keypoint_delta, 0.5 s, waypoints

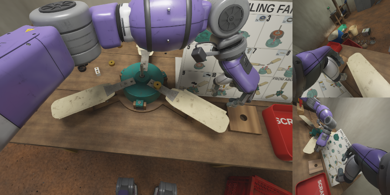R 440 146 163, 1 100 0, -60 0 80, 16, tips 17 25 106, 17 69 108, 6 44 74, -10 40 66. L 223 357 196, 1 100 0, -81 1 58, 33, tips 15 -23 124, 24 -70 126, 6 -71 125, -10 -40 66. Base. Head 6 61. Camera 469, 0 88 48, 100 0 0

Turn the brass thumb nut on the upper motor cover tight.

R500500500503500496497500503t500500500i500500500m500500500r500500500 L468483510497500484504500520t500498501i500501499m500501500r500500501 B500500500 E500500
